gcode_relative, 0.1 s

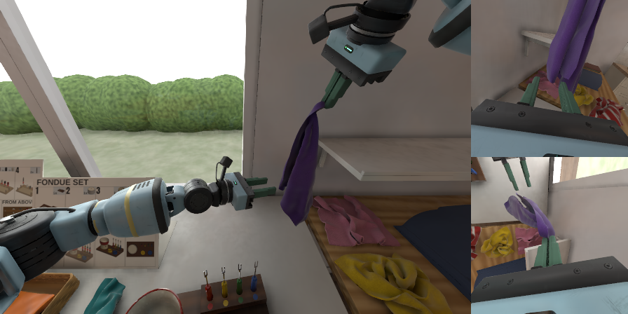R 557 -207 518, 48 0 -88, 84 29 46, 2. L 569 -97 272, 33 -94 -12, -94 -34 1, 39. Base. Head 0 29. Camera 193 0 576, 88 0 -48, 0 -100 0

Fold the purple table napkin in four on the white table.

T1 G91 G1 X0.0 Y0.0 Z0.0 A0.0 B0.0 C0.0 S0.0
T2 G91 G1 X-0.2 Y-1.2 Z1.0
